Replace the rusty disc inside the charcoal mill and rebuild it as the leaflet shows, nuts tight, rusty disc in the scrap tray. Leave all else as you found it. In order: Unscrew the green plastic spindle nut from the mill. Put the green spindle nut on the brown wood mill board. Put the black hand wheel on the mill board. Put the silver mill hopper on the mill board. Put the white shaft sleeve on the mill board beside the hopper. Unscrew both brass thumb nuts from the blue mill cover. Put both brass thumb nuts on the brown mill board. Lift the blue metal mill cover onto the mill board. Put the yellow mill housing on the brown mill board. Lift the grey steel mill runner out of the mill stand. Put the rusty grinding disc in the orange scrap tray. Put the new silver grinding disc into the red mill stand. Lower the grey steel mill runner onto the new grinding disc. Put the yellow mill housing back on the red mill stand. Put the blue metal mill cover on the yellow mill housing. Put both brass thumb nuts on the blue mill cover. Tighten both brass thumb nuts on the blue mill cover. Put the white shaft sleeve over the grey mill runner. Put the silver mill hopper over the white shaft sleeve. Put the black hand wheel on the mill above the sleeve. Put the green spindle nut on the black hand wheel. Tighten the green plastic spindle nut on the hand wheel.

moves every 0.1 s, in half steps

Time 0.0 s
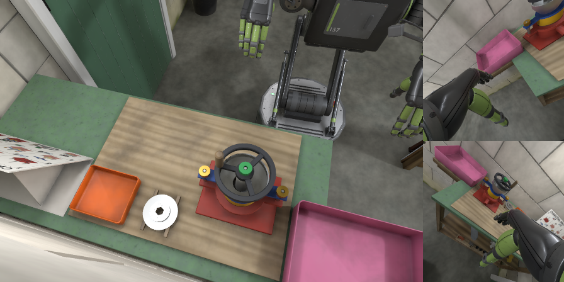C563 R530635397499600501478501403096t515488623i521606624m504606625r487607622l472604602e513604491 L615646342500600501522499597096t515512623i521394624m504394625r487393622l472396602e690628380

R502498502 L502498502
R502494502 L502496502
R504488500e500490500 L502488500e500490500
R504478500e500478500 L502478500e500480500
R504468500e500468500 L502468502e502468500
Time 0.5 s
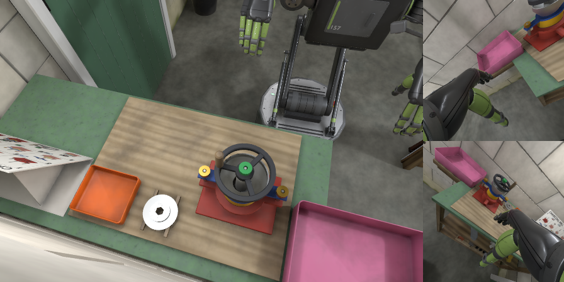C563 R530632396500600501478501403096t515488623i521606624m504606625r487607622l472604602e513602491 L615643342500600501522499597096t515512623i521394624m504394625r487393622l472396602e690625380

R502460502e500462500 L504460502e500462500
R502450502e502456500 L504452500e500456500
R502442502e504454498 L502444500e498452502
R504448500e502456498 L502450502e498456502
R502456500e500460500 L502456502e500460500
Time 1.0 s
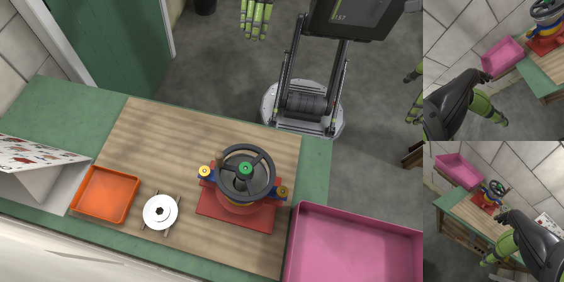C563 R530619396500600501478501403096t515488623i521606624m504606625r487607622l472604602e514591491 L615630342500600501522499597096t515512623i521394624m504394625r487393622l472396602e689614381

R502462502e498462500 L502462500e502462498
R502460502e498460502 L502460500e502460500
R502456502e500458500 L504456502e502458500
R504454502e502456500 L504454502e500458500
R504456502e500458500 L504456502e500460500
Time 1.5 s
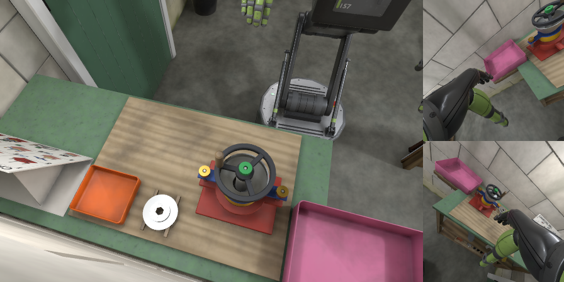C563 R530608396500600501478501403096t515488623i521606624m504606625r487607622l472604602e514579491 L615619342500600501522499597096t515512623i521394624m504394625r487393622l472396602e690603381

R504456502e500458500 L502456502e500460500
R502458502e500460500 L502458502e500458500
R502456502e500460500 L502456502e500458500
R504458502e500460500 L504458502e502460500
R504456502e500458500 L504458502e502460500
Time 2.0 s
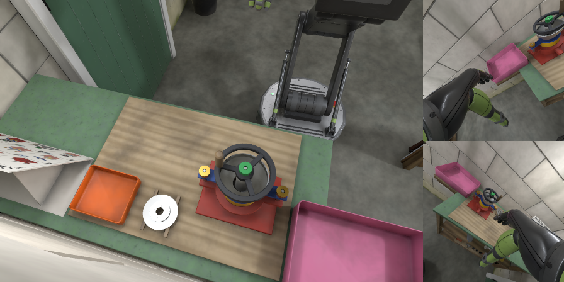C563 R530597396500600501478501403096t515488623i521606624m504606625r487607622l472604602e514568491 L615608342500600501522499597096t515512623i521394624m504394625r487393622l472396602e689591381

R504456502e500458500 L504458502e500460500
R502456502e500460500 L502458502e500460500
R502460502e498460500 L502460502e500460500
R502456502e500458500 L502456502e500458500
R504454502e500458498 L504454502e500458500
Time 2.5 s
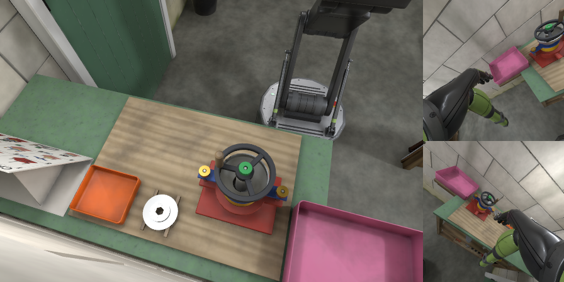C563 R530586396500600501478501403096t515488623i521606624m504606625r487607622l472604602e514557491 L615597342500600501522499597096t515512623i521394624m504394625r487393622l472396602e690580381

R504456502e500458498 L504456502e500460500
R504460502e498458500 L504458502e500460498
R504466502e496460500 L502466502e502462498
R502474502e496470500 L502476502e502472498
R502484502e498484500 L504486502e502486498
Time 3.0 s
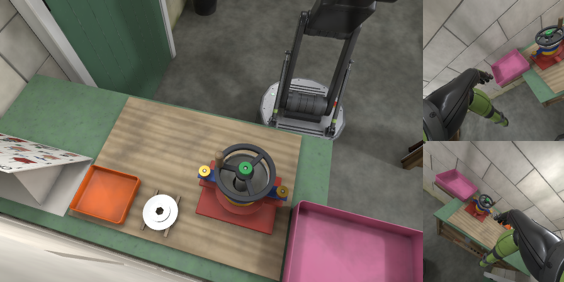C563 R530577396500600501478501403096t515488623i521606624m504606625r487607622l472604602e513547491 L615589342500600501522499597096t515512623i521394624m504394625r487393622l472396602e690570380

L504494502
hold
hold
hold
hold
R502498502
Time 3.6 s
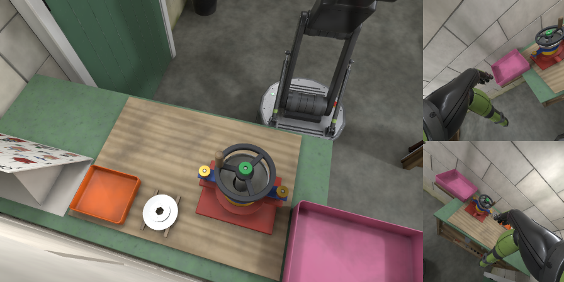C563 R530577396500600501478501403096t515488623i521606624m504606625r487607622l472604602e513546491 L615588342500600501522499597096t515512623i521394624m504394625r487393622l472396602e690570380

R494500502498500500500
R480504503494500498500
R464512504492500498500e481528517
R450522506490500496500e477538525
R442530505486498495500e469556527
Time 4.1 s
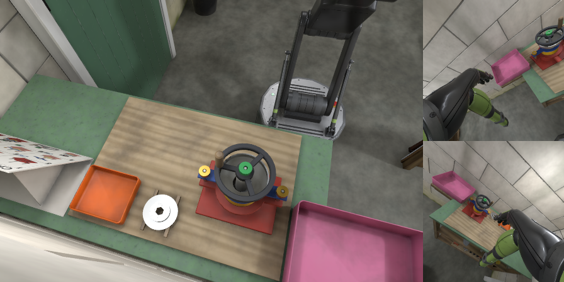C563 R522580397502600495478496403096t515488623i521606624m504606625r487607622l472604602e509553495 L615588342500600501522499597096t515512623i521394624m504394625r487393622l472396602e690570380

R440542501484496495500e463570524
R444558496482492493500e459586520
R456570488482488493500e459596512
R475578477482484495500e462602498
R498582464480480497500
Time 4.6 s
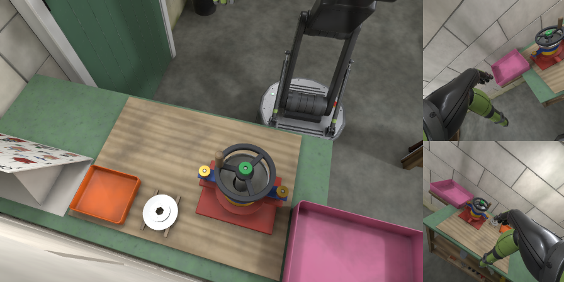C563 R509597393509598480486482403096t515488623i521606624m504606625r487607622l472604602e498577499 L615588342500600501522499597096t515512623i521394624m504394625r487393622l472396602e690570380

R522582451480474499500e471602473
R549578444480470501500e474598455
R571568439480468501500e481598443
R587552438478466503500e489584435
R597540442478466505500e497566434
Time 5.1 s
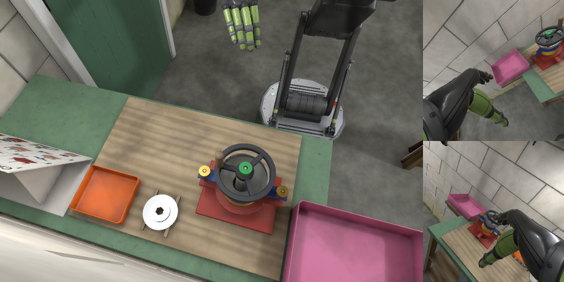C563 R523617377517592466513463408096t515488623i521606624m504606625r487607622l472604602e493602486 L615588342500600501522499597096t515512623i521394624m504394625r487393622l472396602e690570380

R600528452480466507500e501552434
R596518462482470507500e505542438
R583512472484476505500e506532448
R563506481486482503500e506522464
R540502490492488502500e503514478
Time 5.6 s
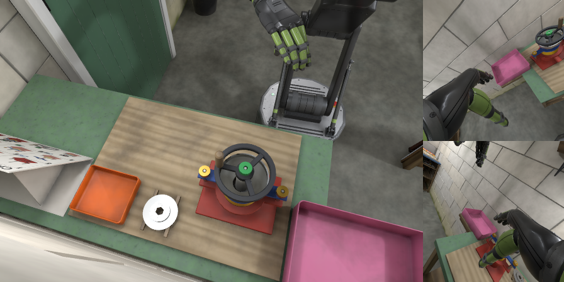C563 R547623367522587457538451421096t515488623i521606624m504606625r487607622l472604602e494613472 L615588342500600501522499597096t515512623i521394624m504394625r487393622l472396602e690570380

R520498497496494502500
R508496502
hold
hold
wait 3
R504496502
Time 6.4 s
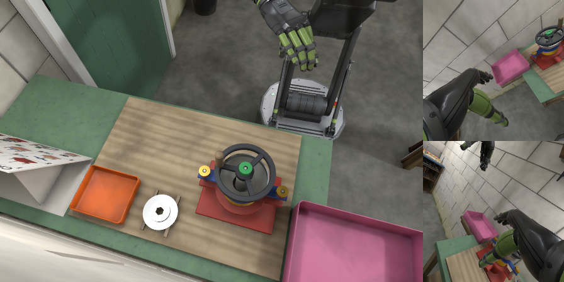C563 R549623366523587456540450423096t515488623i521606624m504606625r487607622l472604602e494613470 L615588342500600501522499597096t515512623i521394624m504394625r487393622l472396602e690570380

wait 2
R504496502
B502498500
B506492499
B512483498
B518475498
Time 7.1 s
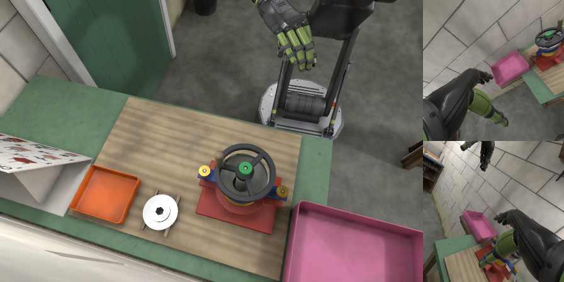C563 R546622365522587455540450423096t515488623i521606624m504606625r487607622l472604602e490614469 L613588341499600501523500597096t515512623i521394624m504394625r487393622l472396602e686570378

B524468497
B529461496
B533455496
B536450496
B539447495
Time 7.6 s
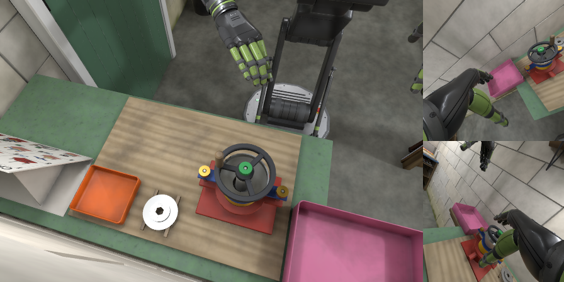C563 R519622355522587455539450422096t515488623i521606624m504606625r487607622l472604602e466614460 L585589330500600501524499597096t515512623i521394624m504394625r487393622l472396602e660570367

B540446495
B540445495
B540445495
B539447495
B536451495
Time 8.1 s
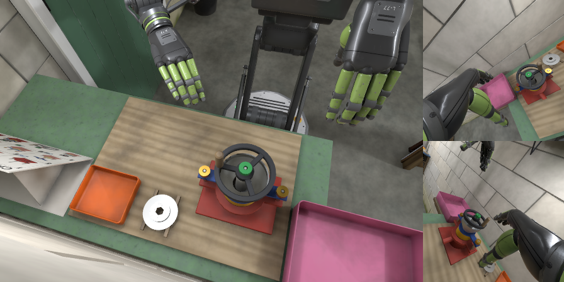C563 R483622343522587455537450422096t515488623i521606624m504606625r487607622l472604602e432613449 L548588316500600501526499597096t515512623i521394624m504394625r487393622l472396602e624570352

B533455496
B529460497
B525467497
B519475497
B513483498
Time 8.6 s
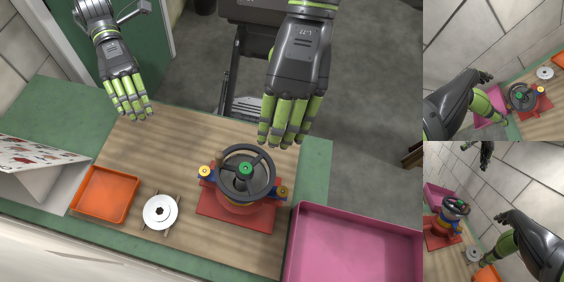C563 R458623335521587455536450421096t515488623i521606624m504606625r487607622l472604602e409613442 L522588307500600501527499596096t515512623i521394624m504394625r487393622l472396602e601570343

B507490499
hold
hold
hold
hold
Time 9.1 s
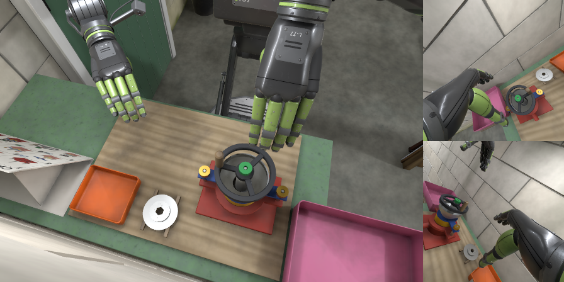C563 R456622335521587454536450421096t515488623i521606624m504606625r487607622l472604602e406613441 L521588307500600501527500596096t515512623i521394624m504394625r487393622l472396602e597570341

hold
hold
hold
hold
hold
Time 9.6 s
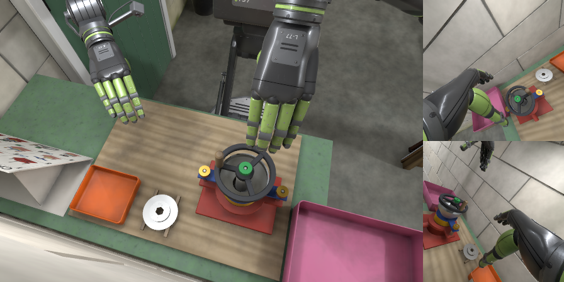C563 R455622334521587455536450421096t515488623i521606624m504606625r487607622l472604602e406613441 L520588307500600501527499596096t515512623i521394624m504394625r487393622l472396602e597570341

hold
hold
Li501500500r500508501l500501501
Li502500500m501500500r500538496l502520507
Li502500500m502500500r502563471l505552498
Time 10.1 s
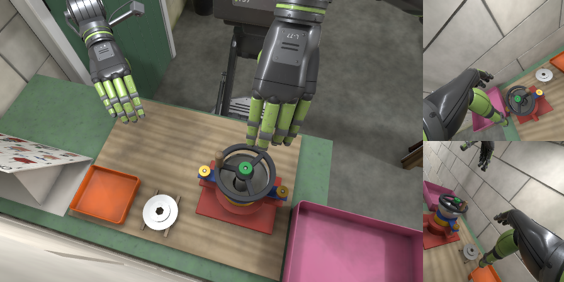C563 R455622334521587455536450421096t515488623i521606624m504606625r487607622l472604602e406613441 L520588307500600501527499596096t515512623i522395624m505394625r487419621l473408607e597570341

Lr502554450l507563471
Lr502527451l505542452
Lr501505473l502513461
Ll500499482
Lr501500498l500499496
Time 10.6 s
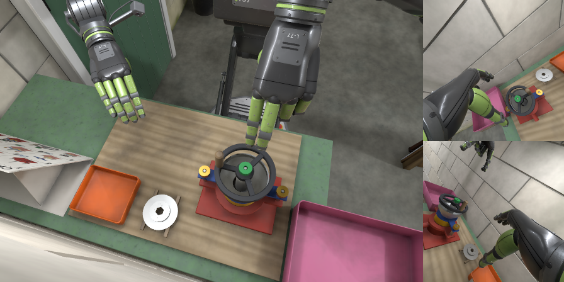C563 R455622334521587455536450421096t515488623i521606624m504606625r487607622l472604602e406613441 L520588307500600501527499596096t515512623i523394624m506394625r490460567l478461561e597570341

Lr500500498l501500498
Ri501500500r500492501l500499501
Ri502500500m501500500r500462496l502480507
Ri502500500m502500500r502437471l505448498
Rm502500500r502446450l507437471
Rr502473451l505458452
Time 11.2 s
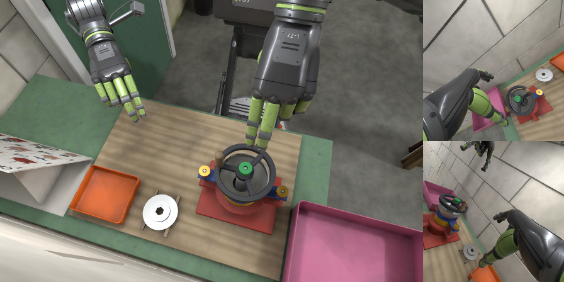C563 R455622334521587455536450421096t515488623i523606624m506606625r489541584l478542589e406613441 L520588307500600501527499596096t515512623i523394624m506394625r490460566l479461560e597570341

Rr501495473l502487461
Rl500501482
Rr500501497l500501496
Rr500500498l501500498 L502502502500504500500t500489501i501515501m500512500
Rr500500499 L502508500500508500500t500488501
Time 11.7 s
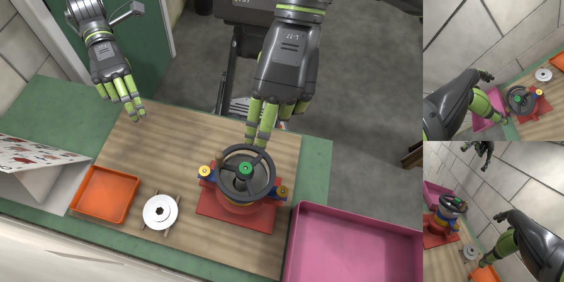C563 R455622334521587455536450421096t515488623i523606624m506606625r490540566l479539560e406613441 L520589307500600501529499596090t515506624i524403626m506400625r490460566l479461560e597570341

L502516498500516500500t500487501i500513500m500512500
L502522498500524500500t500488500i500511500m500512500
L500530496500528500500t500487500i500512500m500512500
L500534496500532502500t500488500i500512500m500512500
L500536496500536502500t500490500i500505500m500510500
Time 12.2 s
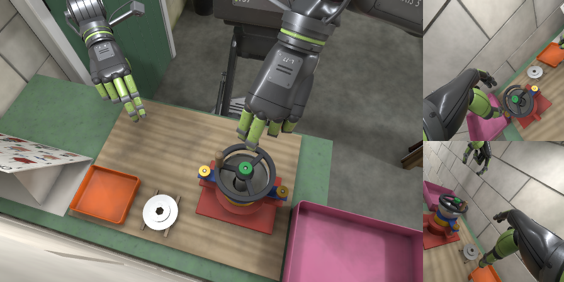C563 R455622334521587455536450421096t515488623i523606624m506606625r490540566l479539560e406613441 L519597305500600501551500586052t515487624i524422625m506419625r490460566l479461560e601577340

L498534496500536500500t500497500i500503500m500505500
L498536496500536500500t500497500m500504500
L498536496500536500500t500498500i500503500
L500536496500534500500t501485498i499509499m500508498r500499498l500500498
L500534496500534502500t500495499i500503499m500503499r500499500l500500499
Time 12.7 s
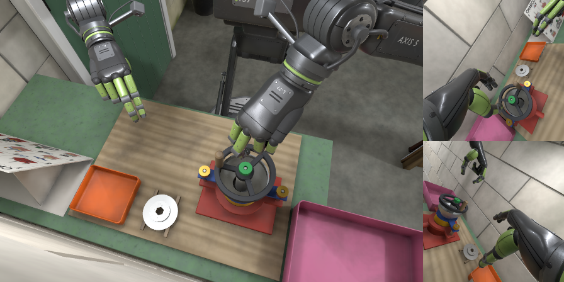C563 R455622334521587455536450421096t515488623i523606624m506606625r490540566l479539560e406613441 L518607304501600500577499564034t516477624i523428625m506427624r490460565l479461559e605586338

L500532496500536502500t500502500i500498500m500498500l500500501
L500528498500536500500r500500501l500500501
L500528500500532500500e500520498
L500534498500530500500e498520498
L500544498500522500500i500499500
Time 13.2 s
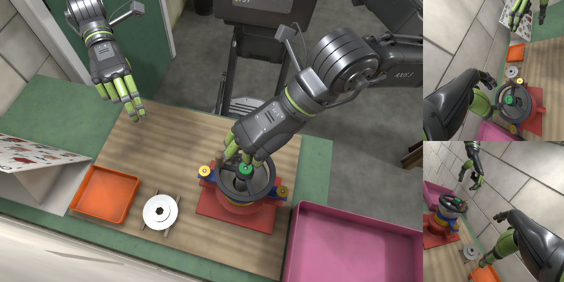C563 R455622334521587455536450421096t515488623i523606624m506606625r490540566l479539560e406613441 L517616302500600500592500538044t515482624i524424625m506424625r490460566l479461560e605593337

L502554498
L502550500
L502540502
L502522502
L504508502
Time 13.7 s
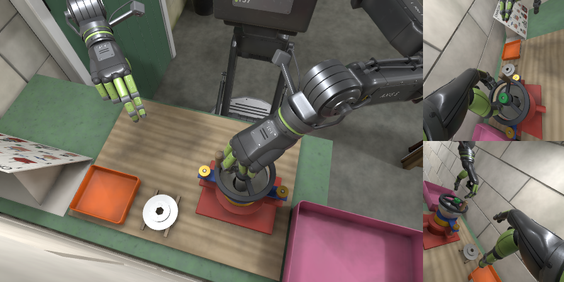C563 R455622334521587455536450421096t515488623i523606624m506606625r490540566l479539560e406614441 L517627302500600500593500536044t515483624i524424625m506424625r490460566l479461560e606599337

hold
hold
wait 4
L504494502
hold
hold
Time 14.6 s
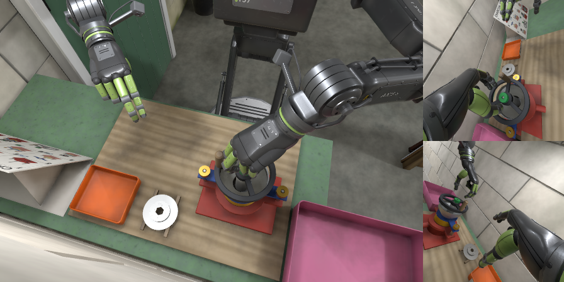C563 R455622334521587455536450421096t515488623i523606624m506606625r490540566l479539560e406614441 L517626302500600500593500536044t515483624i524424625m506424625r490460566l479461560e607599338

hold
L502512502t500496500i500502500m500501500
L502528500500500502500t501484498i499507499m500507499r500500498l500500498
L502540500t500493500i500503500m500503500r500500499l501500500
L504542500t500503500i501500500m500501500r500500501
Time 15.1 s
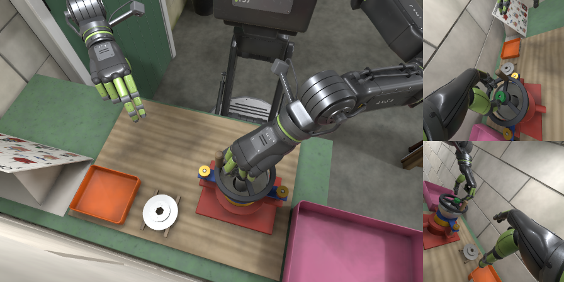C563 R455622334521587455536450421096t515488623i523606624m506606625r490540566l479539560e406614441 L517633302500600500593500537030t516473624i523428625m506428625r490460565l479461559e608602338

L502534502t499508501i501497501r500500501l500500501
L502522502r500500501
L502508502
hold
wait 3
Lt500494500i500506500m500504501
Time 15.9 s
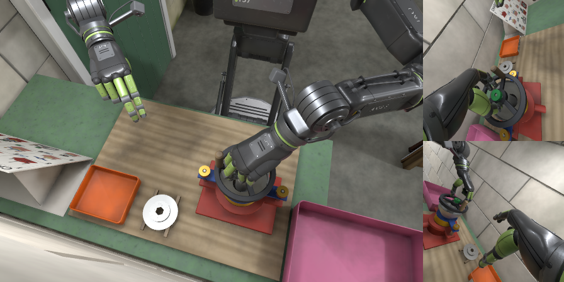C563 R455622334521587455536450421096t515488623i523606624m506606625r490540566l479539560e406614441 L517637302500600500593500537039t515480624i524425626m506426625r490460566l478461559e608605338

hold
L502498502500498500500i500507500m500505500
Lt500495500i500507500m500506500
Lt500496500i500507500m500506500
Lt500496500i500507500m500505500
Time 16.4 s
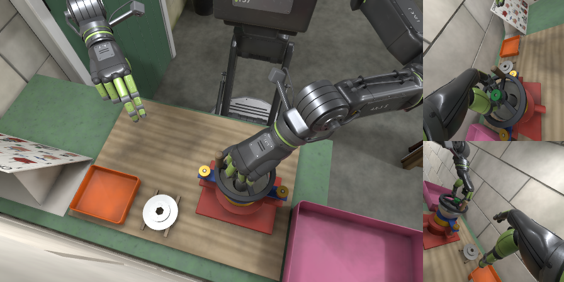C563 R455622334521587455536450421096t515488623i523606624m506606625r490540566l479539560e406614441 L517637302500600500593500537024t515473625i524435626m506434626r490460566l478461559e608605338

Lt500501500i499502499m500506500
Lt500494498i499506498m500503498
Lt502480494i498512496m500508496r500500498l501500498
Lt503468488i497518494m500513493r500500497
Lt503474491i497515495m500511495l501499497
L504498502500498500500t503477492m500510496r500500497
L504498502500486500500r500500497l501500497e502492500
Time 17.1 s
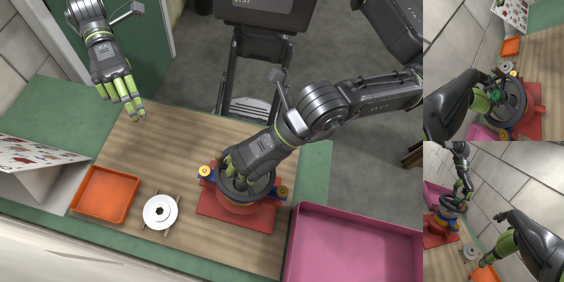C563 R455622334521587455536450421096t515488623i523606624m506606625r490540566l479539560e406614441 L517638302500600500593500538019t514471624i524436626m506437625r490460563l479460557e608605338

L504496502500470500500r500500497l500500498
L504496502500448500500
L504498500498434500500t506474490i498516494m499513494r500500497l500500498
L504496500498434502500t509471489i497517494m498516493l500499498
L504496498500438502500t513468487i496517494m498518492r500499497l500499498
